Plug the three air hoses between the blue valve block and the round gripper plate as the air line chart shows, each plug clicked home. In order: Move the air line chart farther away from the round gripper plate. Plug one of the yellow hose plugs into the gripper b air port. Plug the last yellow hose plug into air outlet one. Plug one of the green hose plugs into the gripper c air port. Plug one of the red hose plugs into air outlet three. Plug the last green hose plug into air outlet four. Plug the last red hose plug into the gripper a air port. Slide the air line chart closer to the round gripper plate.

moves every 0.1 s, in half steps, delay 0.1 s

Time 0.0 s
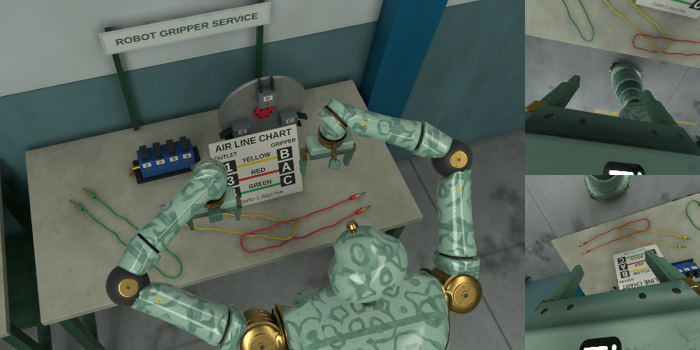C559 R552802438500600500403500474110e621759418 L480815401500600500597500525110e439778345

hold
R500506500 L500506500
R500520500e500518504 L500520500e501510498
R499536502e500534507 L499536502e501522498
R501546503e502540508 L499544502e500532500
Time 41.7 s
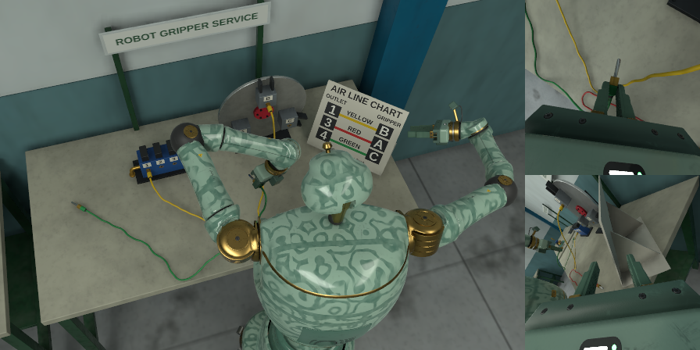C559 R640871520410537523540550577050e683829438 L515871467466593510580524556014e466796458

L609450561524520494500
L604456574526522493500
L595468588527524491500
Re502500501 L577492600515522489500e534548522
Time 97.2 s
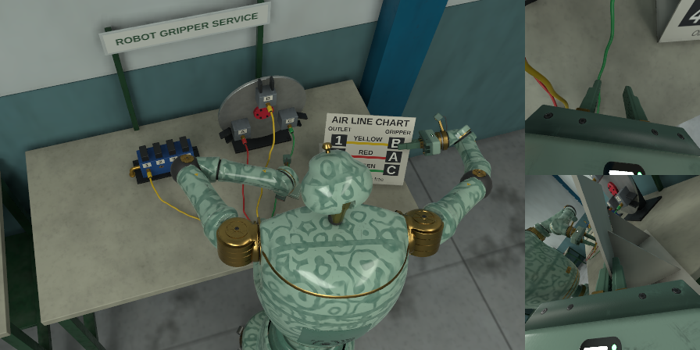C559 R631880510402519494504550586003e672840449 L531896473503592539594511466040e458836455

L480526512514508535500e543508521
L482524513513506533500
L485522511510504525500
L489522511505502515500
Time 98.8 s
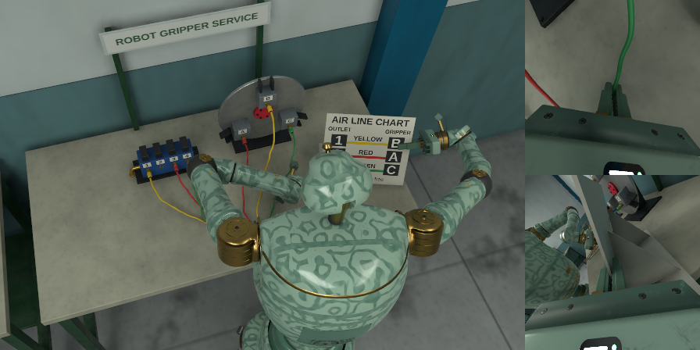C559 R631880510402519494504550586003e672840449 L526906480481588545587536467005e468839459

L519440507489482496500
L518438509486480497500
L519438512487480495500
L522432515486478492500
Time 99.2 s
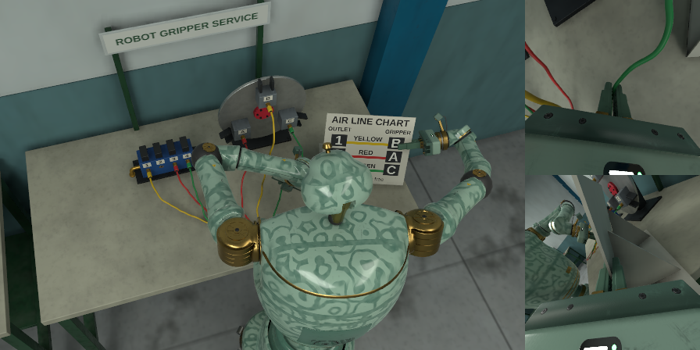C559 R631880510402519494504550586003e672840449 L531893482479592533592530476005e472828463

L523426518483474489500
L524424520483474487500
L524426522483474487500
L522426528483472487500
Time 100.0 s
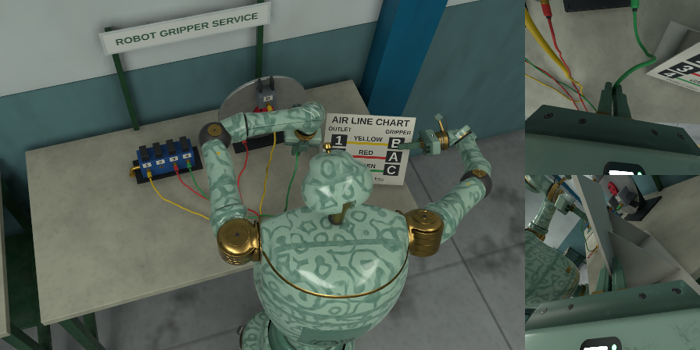C559 R631880510402519494504550586003e671840449 L539863493490599504599510508005e478808465

L506448534491484490500
L505450536492484488500
L502450539492484488500
L500458534493486491500
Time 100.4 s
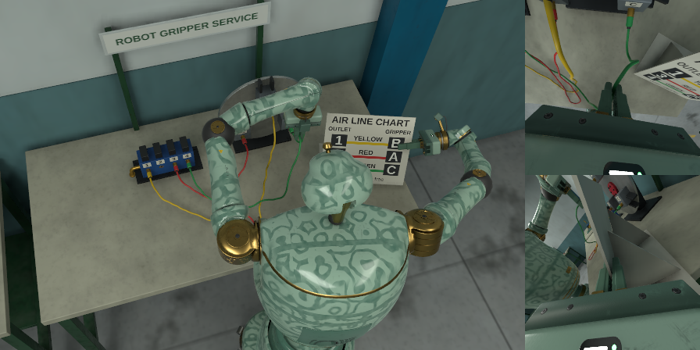C559 R631880510402519494504550586003e672840449 L540852502498600496598503519005e481804465

L500466528494488493500
L501480515
L500492504501498498500
hold
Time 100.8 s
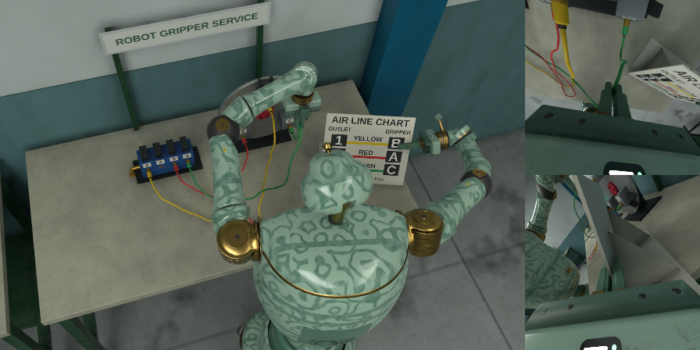C559 R631880510402518494504550586003e672840449 L540847506502600493597500524005e484801465

hold
hold
R474498496499492502500
R449496493500482500500
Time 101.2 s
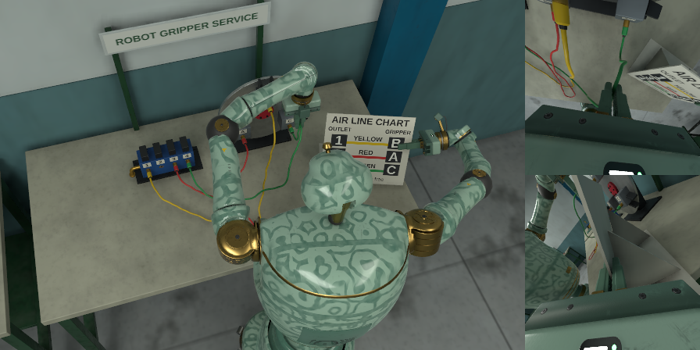C559 R629880510402518492502550586003e671840450 L540847506502600493597500524005e483802465

R435496492500478500500
R431498491499478502500
R428498492499478502500
R428496492499482502500
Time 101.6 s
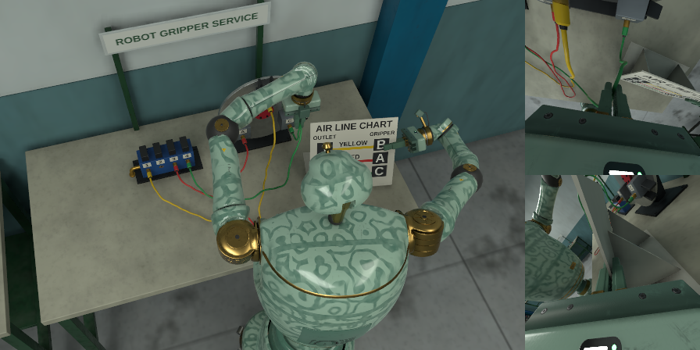C559 R614880509405518475488550585003e664841456 L540847506502600493597500524005e483802465

R426496493499486502500
R424496492499490502500
R424496492499492502500e479498516
R424496490501492503500e475498516
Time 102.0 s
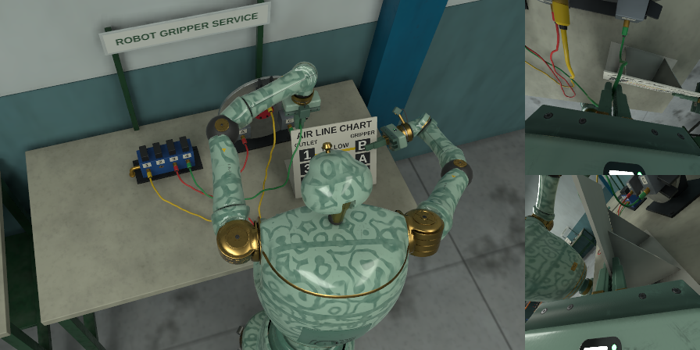C559 R597880507407518467480551584003e659841460 L540847506502600493597500524005e483802465

R424496490501492503500e470504516
R425496488499492502500e468508516
R430498488499492502500e471508515
R435498490499494502500
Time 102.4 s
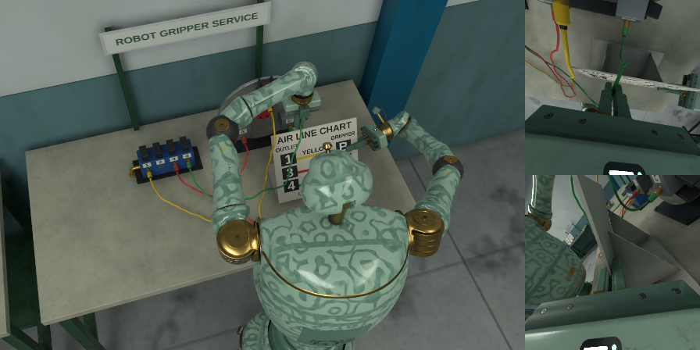C559 R581880506410518461475550583003e652842463 L540847506502600493597500524005e483802465

R446498490499496502500
R455496489
R474496494499498502500
hold
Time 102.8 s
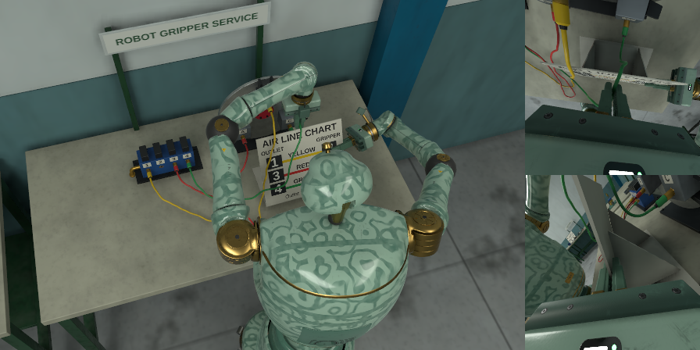C559 R571880504411518459473550582003e648843465 L540847506502600493597500524005e483802465

R500498500
hold
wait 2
R501496498
hold
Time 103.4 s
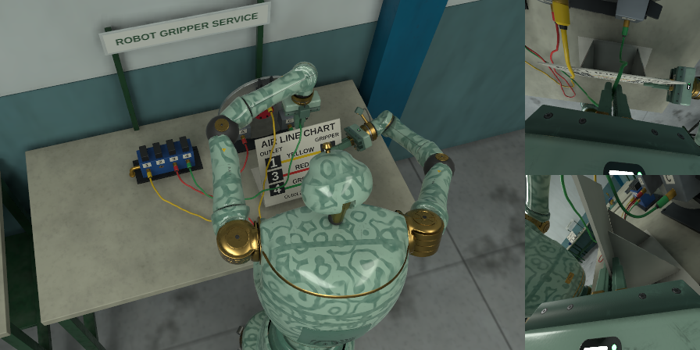C559 R571880504411518459473550582003e648843465 L540847506502600493597500524005e483802465

hold
hold
R479498494499498502500
R457498490499496502500
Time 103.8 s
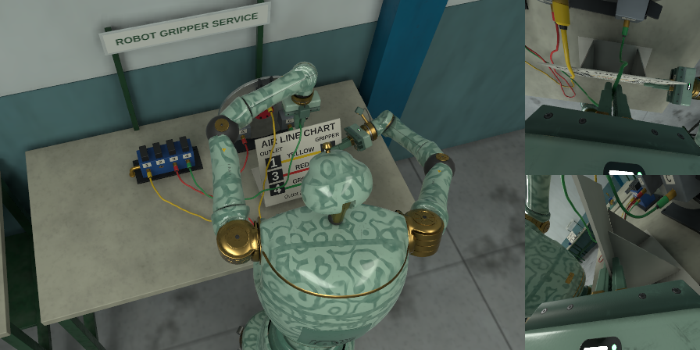C559 R570880504411518459472550582003e647843465 L540847506502600493597500524005e483802465

R446498486499496502500
R447498486499496502500
R449496487499494502500
R453498488499494502500
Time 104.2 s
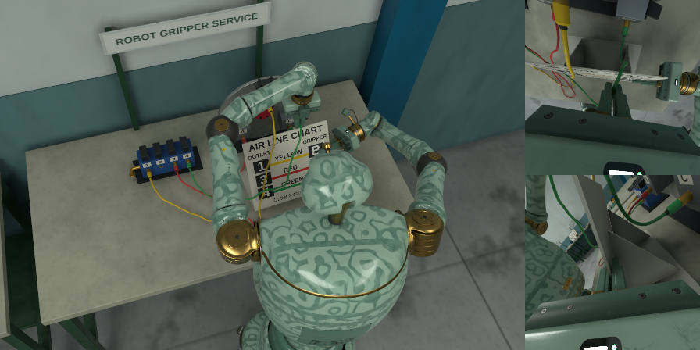C559 R558880502412518455469550581003e641845467 L540847506502600493597500524005e483802465

R453498488499494502500
R454498487499494502500
R454498487499494502500
R456498485499494502500
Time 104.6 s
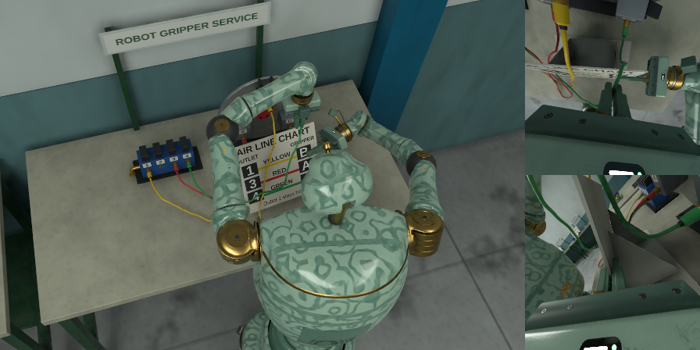C559 R548880499415518451466550579003e633846469 L540847506502600493597500524005e483802465

R460498487499494502500
R466498489499494502500
R469500490
R475500493499498502500
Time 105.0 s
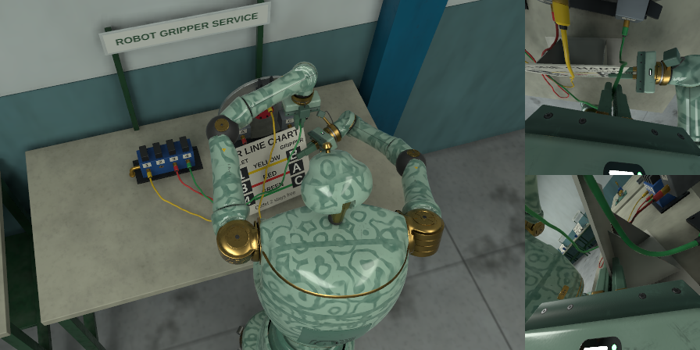C559 R540880497417518448462550578003e626846470 L540847506502600493597500524005e483802465

R485498494499498502500
hold
hold
hold
R501498498500500500514
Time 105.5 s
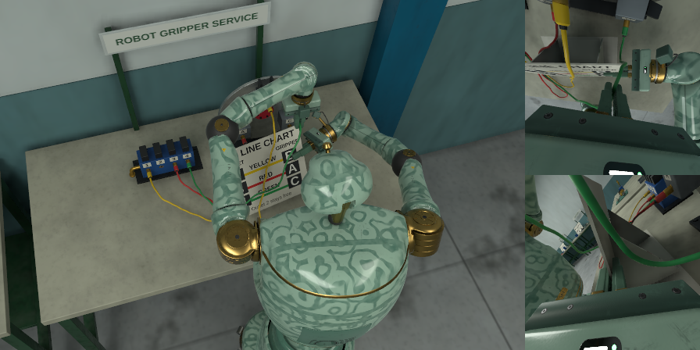C559 R538880497417518447462550578003e624847470 L540847506502600493597500524005e483802465

R501498498500500500509
R501500498
hold
R501500498500500500512
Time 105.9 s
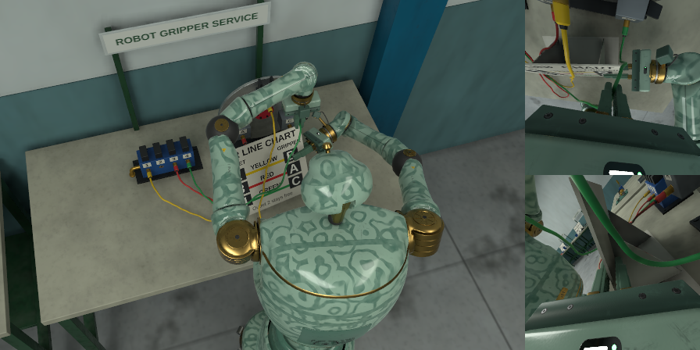C559 R538880497417518447462550578012e625847470 L540847506502600493597500524005e483802465

hold
hold
R500498500
R500498500500500500512
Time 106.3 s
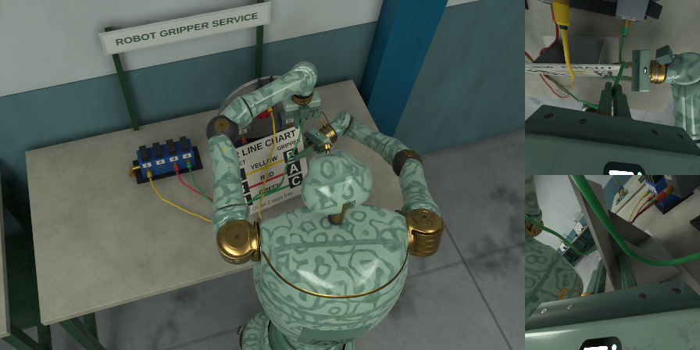C559 R538880496417518447462550578024e625847470 L540847506502600493597500524005e483802465

hold
hold
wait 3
R519494512
R538490523
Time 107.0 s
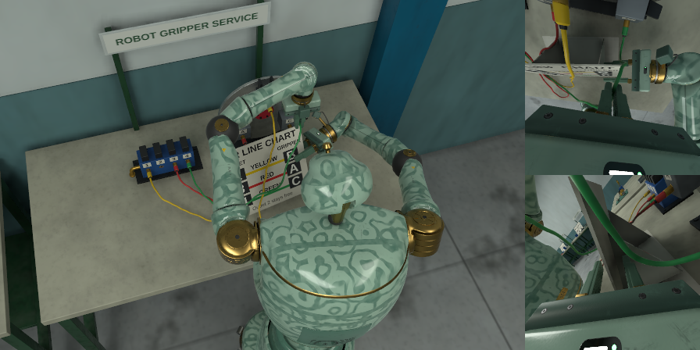C559 R539880497417518447462550577036e625846471 L540847506502600493597500524005e483802465

R547490529
R547490529
R548488525
R550488519500500500500
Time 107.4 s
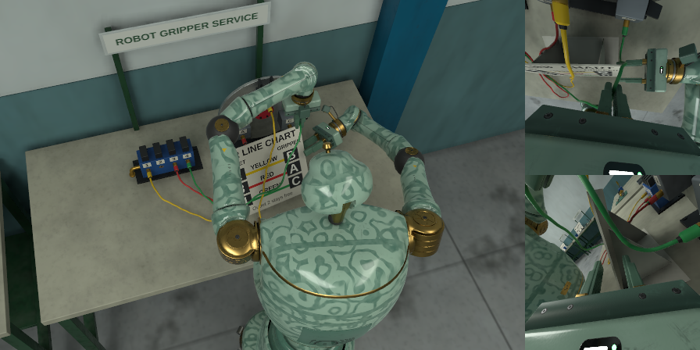C559 R549878503417518447462550578036e626844471 L540847506502600493597500524005e483802465

R562488511500506500500
R577486502500512500500e587486484
R586484492500516500500e609484473
R593482486500518500500
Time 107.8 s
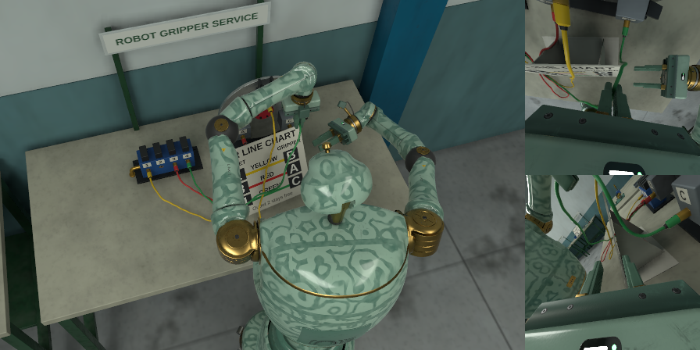C559 R564875505414518453467550580036e643841468 L540847506502600493597500524005e483801465

R596482485500518500500
R597482488500516500500
R595482487499516502500
R589484487499516502500
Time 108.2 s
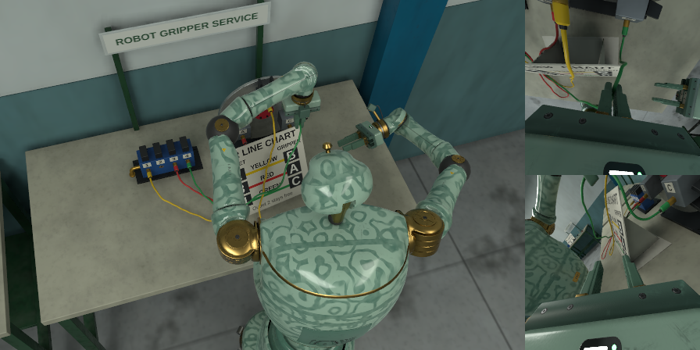C559 R584872502408519465478550584036e664838457 L540847506502600493597500524005e483802465

R571486489500512500500
R550490492500508500500
R525494497500504500500
R507498498
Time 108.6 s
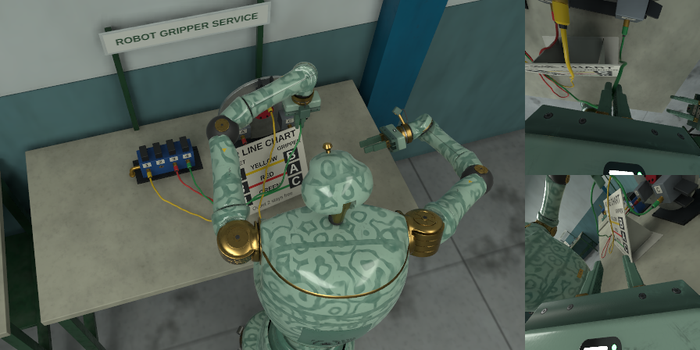C559 R598869500405518474486550585036e672836450 L540847506502600493597500524005e483802465

hold
hold
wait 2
L527502502501500503500
L556506504502500505500
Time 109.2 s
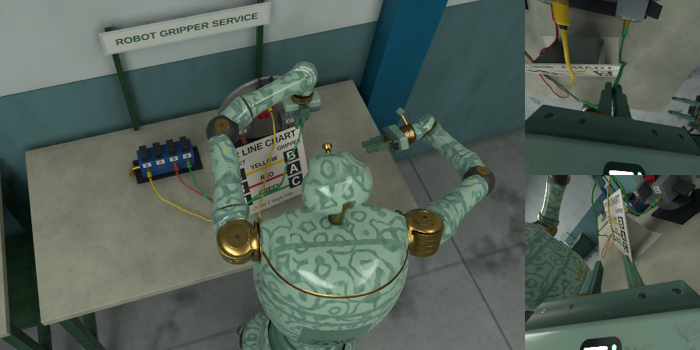C559 R599869500405518474486550585036e672836450 L541847506502600494597500525005e486801465

L572514502503500508500
L572524496507502509500
L556542483515510512500
L539556472521518517500
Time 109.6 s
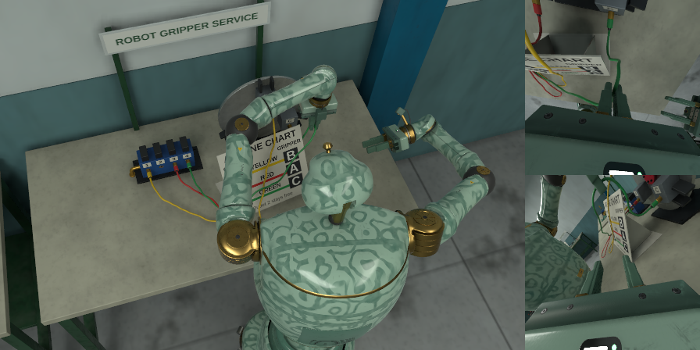C559 R599869500405518474486550585036e672836450 L555852506495600497597506523005e500803466

L523568464525520518500
L510576457525520518500e496536505
L498578454522526515500e492536505
L489576457518528513500e490536505
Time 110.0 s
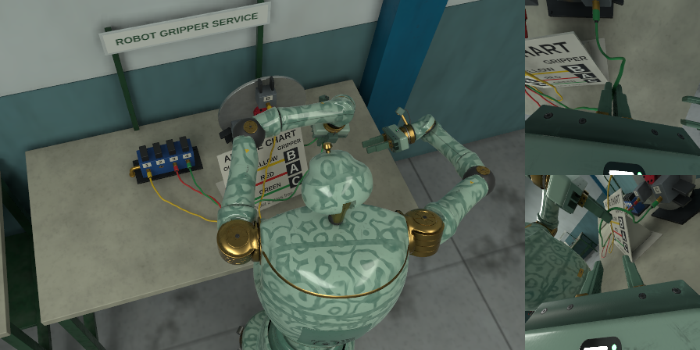C559 R599869500405518473486550585036e672836450 L560867497482597517598517509005e501809467

L480574458516530515500e486536503
L475576458514532514500e484542502
L475574460512530513500e482544502
L472572461512530513500
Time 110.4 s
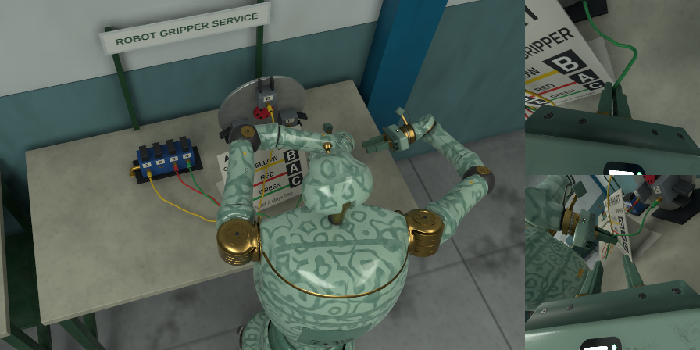C559 R599869500405518474486550585036e672836450 L555884489478592534596527489005e497818467

L471570463509528510500
L475568465505524508500
L477558472503518508500
L483542478504514506521
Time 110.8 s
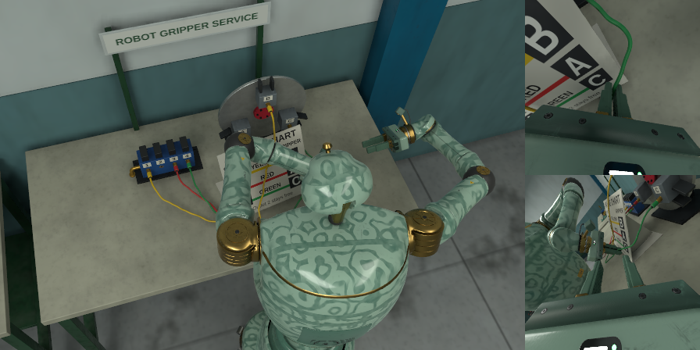C559 R599869500405518474486550585036e672836450 L550899481479588543589535472005e494827467

L490522488
L497508497499502502500
hold
L501498498
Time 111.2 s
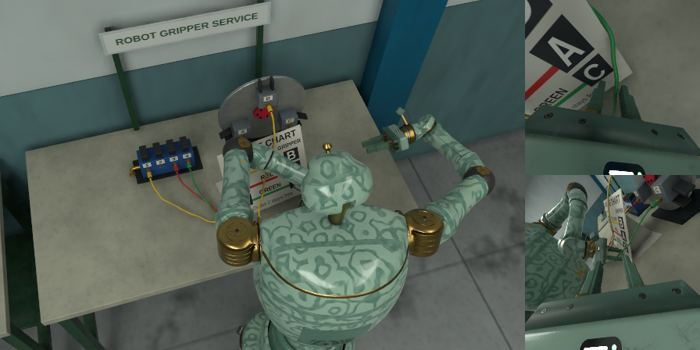C559 R599869500405518474486550585036e672836450 L548904479479587546587538468026e494829467

hold
hold
hold
L504478489
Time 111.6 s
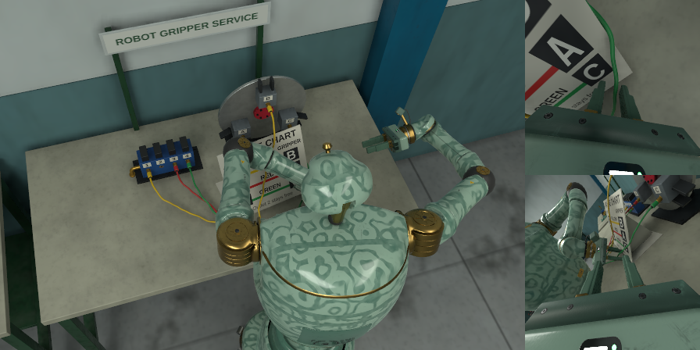C559 R599869500405518474486550585036e672836450 L548904479479587545587538468026e494829467

L509456478
L511444472
L511442472
L506436479497494497500e502452501
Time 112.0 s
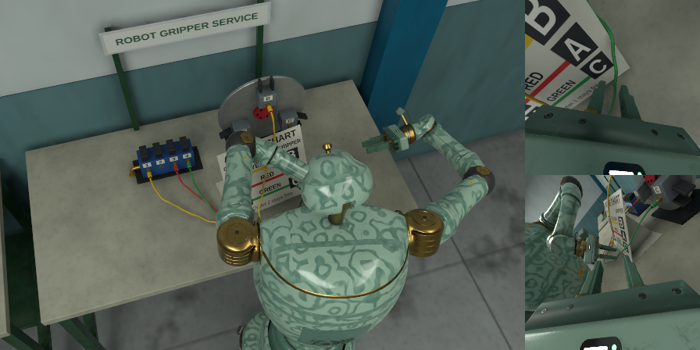C559 R599869500405518473486550585036e672836450 L550893474479587546587537468026e497819467

L501434487491486495500
L494430498486478491500
L490428505483474489500
L488426508482472487500
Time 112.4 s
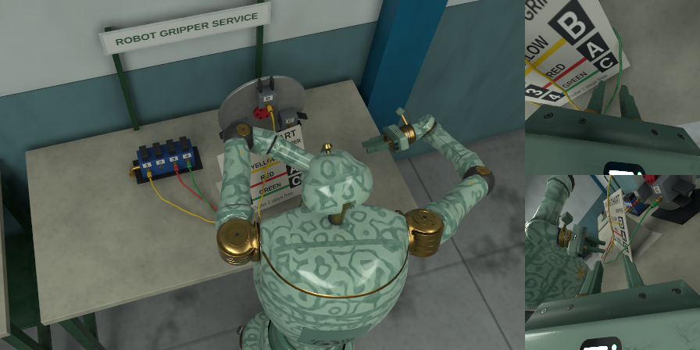C559 R599869500405518473486550585036e672836450 L549878473480592535593529478026e493808467

L488426510482472487500e459458491
L488426510482472487500e464460488
L489426513482472487500e466462487
L489426513483472487500
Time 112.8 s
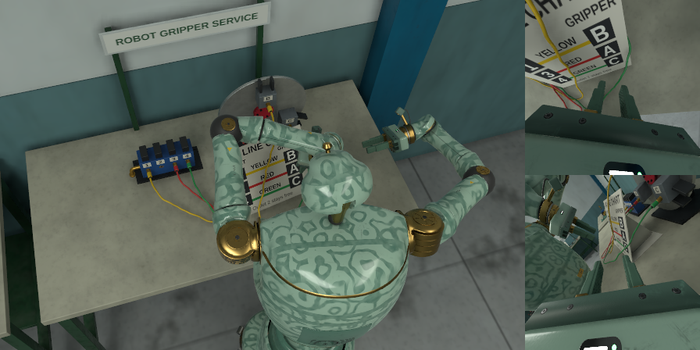C559 R599869500405518474486550585036e672836450 L547861475484597518599517495026e484799464

L489430511483472489500
L491440507485478490500
L493454506488484491500
L497474503495490496500
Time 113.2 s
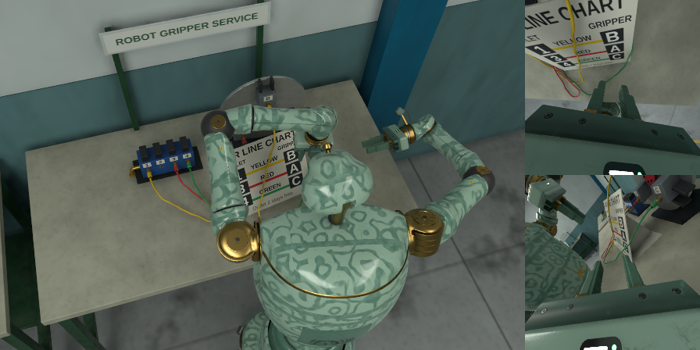C559 R599869500405518474486550585036e672836450 L545848477491599505599509511026e480791461

hold
hold
hold
L498500499
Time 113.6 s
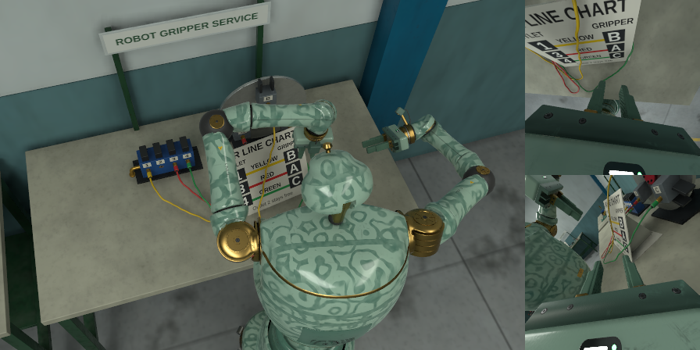C559 R599869500405518474486550585036e672836450 L545847477491599504599509512026e480791461

hold
hold
hold
hold
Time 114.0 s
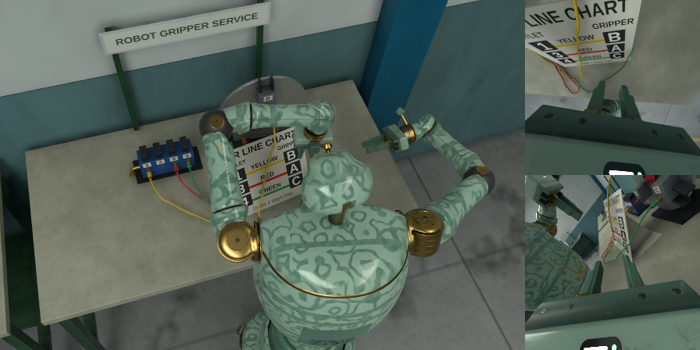C559 R599869500405518474486550585036e672836450 L545847477491599505599509512026e480791461

hold
hold
hold
hold
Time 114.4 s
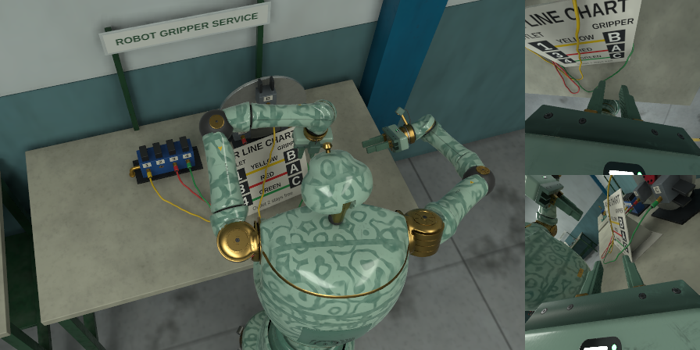C559 R599869500405518474486550585036e672836450 L545847477491599505599509512026e480791461

done
